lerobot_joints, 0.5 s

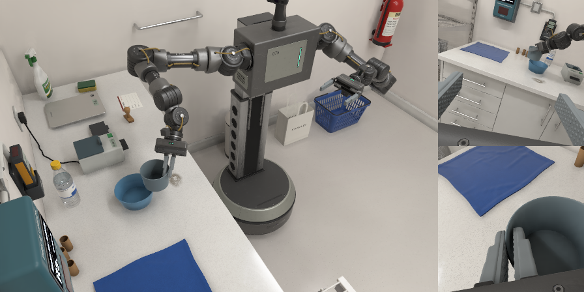R joints 57 108 -66 120 -40 -36 -57, 412 -702 165, 65 -49 -58, -54 -83 10, 8. L joints 48 38 -33 137 -45 -5 -91, 425 33 275, 19 -98 -7, -98 -20 4, 110. Torso joints 756. Camera 1234 -935 1066, -65 35 -68, 47 88 0
{"right_j1.pos": 57.3, "right_j2.pos": 108.2, "right_j3.pos": -66.4, "right_j4.pos": 119.8, "right_j5.pos": -39.6, "right_j6.pos": -35.8, "right_j7.pos": -57.3, "right_grip.pos": 7, "left_j1.pos": 47.9, "left_j2.pos": 38.4, "left_j3.pos": -32.7, "left_j4.pos": 137.0, "left_j5.pos": -44.9, "left_j6.pos": -4.9, "left_j7.pos": -91.0, "left_grip.pos": 100, "t1.pos": 755.6}

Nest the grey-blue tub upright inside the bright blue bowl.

{"right_j1.pos": 54.8, "right_j2.pos": 110.0, "right_j3.pos": -70.0, "right_j4.pos": 111.2, "right_j5.pos": -38.1, "right_j6.pos": -37.5, "right_j7.pos": -52.2, "right_grip.pos": 0, "left_j1.pos": 47.9, "left_j2.pos": 38.4, "left_j3.pos": -32.7, "left_j4.pos": 137.0, "left_j5.pos": -44.9, "left_j6.pos": -4.8, "left_j7.pos": -91.0, "left_grip.pos": 100, "t1.pos": 755.7}
